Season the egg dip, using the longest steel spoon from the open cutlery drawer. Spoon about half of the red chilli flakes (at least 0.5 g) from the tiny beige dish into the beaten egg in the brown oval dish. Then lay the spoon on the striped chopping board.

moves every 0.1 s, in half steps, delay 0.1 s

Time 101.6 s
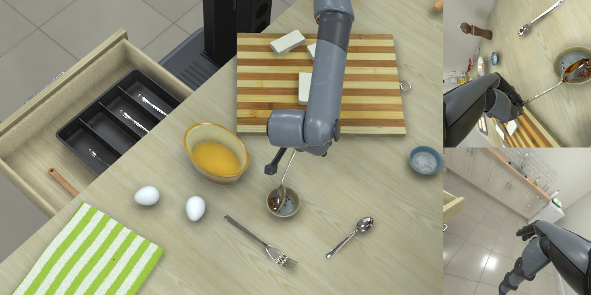C560 R349813575500600500419500442096t517487622i529606623m506607625r482607621e375769679 L541838453476577559407464509000t516461623i524449624m506448624r486457556e553768510

Lt504478491m500508496
hold
hold
hold
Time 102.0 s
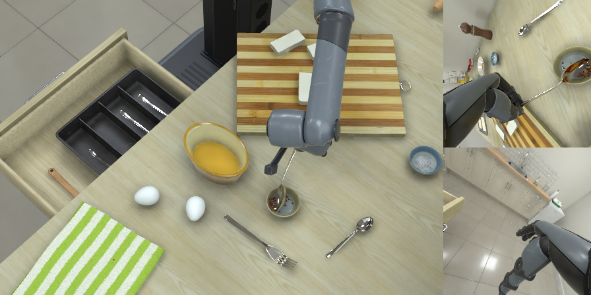C560 R349813575500600500419500442096t517487622i529606623m506607625r482607621e375769679 L541838453476577559407464509000t516461623i524449624m506448624r486457556e553768510

hold
hold
hold
hold
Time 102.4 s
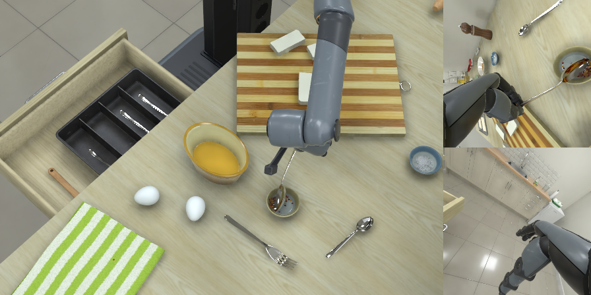C560 R349813575500600500419500442096t517487622i529606623m506607625r482607621e375769679 L541838453476577559407464509000t516461623i524449624m506448624r486457556e553768510

hold
hold
hold
hold
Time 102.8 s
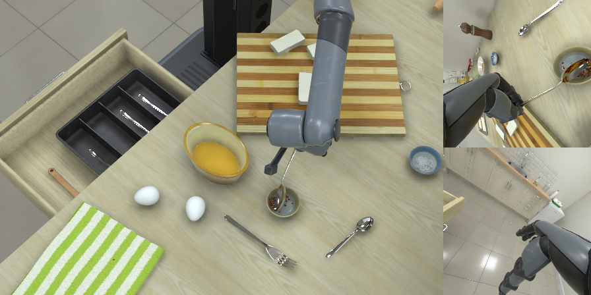C560 R349813575500600500419500442096t517487622i529606623m506607625r482607621e375769679 L541838453476577559407464509000t516461623i524449624m506448624r486457556e553768510

hold
hold
hold
hold
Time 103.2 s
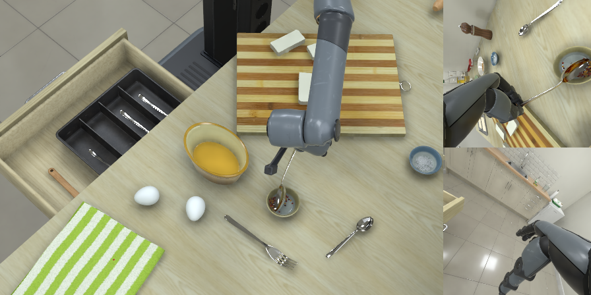C560 R349813575500600500419500442096t517487622i529606623m506607625r482607621e375769679 L541838453476577559407464509000t516461623i524449624m506448624r486457556e553768510

hold
hold
hold
hold
